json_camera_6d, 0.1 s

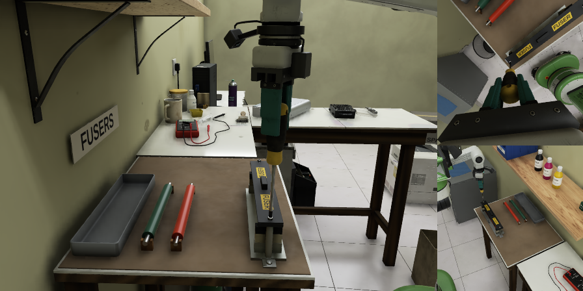R 91 -33 585, -1 95 30, 50 -26 83, 31. Base. Camera 398, 0 -95 -31
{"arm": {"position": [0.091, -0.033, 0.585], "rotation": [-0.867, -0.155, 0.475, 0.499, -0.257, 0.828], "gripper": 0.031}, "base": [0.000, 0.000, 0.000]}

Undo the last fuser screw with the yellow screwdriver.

{"arm": {"position": [0.091, -0.035, 0.584], "rotation": [-0.868, -0.153, 0.472, 0.496, -0.256, 0.829], "gripper": 0.022}, "base": [0.000, 0.000, 0.000]}
